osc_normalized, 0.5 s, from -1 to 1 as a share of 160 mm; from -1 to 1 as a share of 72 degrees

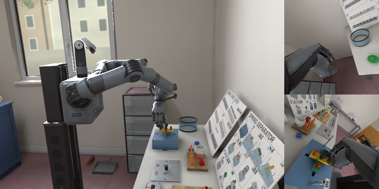R 492 -34 110, 0 -6 -100, -26 -96 6, 1, tips 17 39 123, 25 58 124, 6 55 124, -14 43 56. L 461 330 213, 0 1 -100, -96 -27 0, 21, tips 17 -28 123, 25 -66 125, 6 -66 125, -13 -40 67. Base. Camera 479 -1294 573, -7 97 -22, 100 6 -5

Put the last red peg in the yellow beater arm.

[-0.002, 0.002, -0.040, 0.000, 0.000, 0.000, 1.00, 0.000, 0.000, 0.000, 0.000, 0.000, 0.000, 0.000, 0.000, 0.000, 0.000, 0.000, 0.000, 0.000, 0.000, 0.000, 0.000, 0.000, 0.000, 0.55, 0.000, 0.000, 0.000, 0.000, 0.000, 0.000, 0.000, 0.000, 0.000, 0.000, 0.000, 0.000, 0.000, 0.000, 0.000]
